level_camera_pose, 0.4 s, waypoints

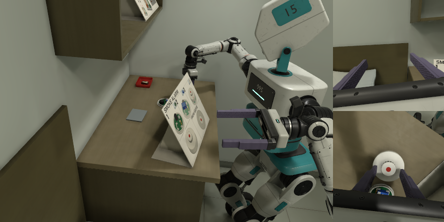R 162 742 1484, 0 100 0, 23 0 -97, 68. L 185 444 668, -100 7 5, 4 -7 100, 128. Base. Camera 814, 2 51 86, 100 -4 0
R541686621500600500523500403068 L546611417400507505504493600128 B500500500

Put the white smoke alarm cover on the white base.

R541693621500600500523500403028
